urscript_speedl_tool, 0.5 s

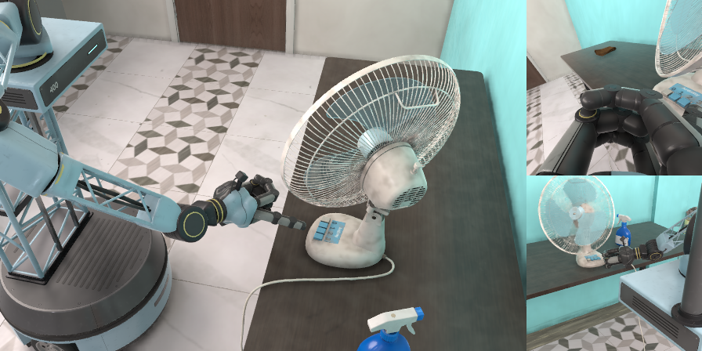R 12 882 935, 72 27 64, 61 19 -76, 72, tips 0 30 122, 30 -26 124, 0 126 156, -30 -26 124. Camera 976, -1 66 75, 100 1 0

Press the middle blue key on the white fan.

speedl(in_tool([0.013, 0.034, 0.078, 0.00, 0.00, 0.00]), a=5)
rq_move(133)
set_thumb([0.000, 0.000, 0.000])
set_index([0.000, 0.000, -0.006])
set_middle([0.000, 0.000, 0.000])
set_ring([0.000, 0.002, -0.006])
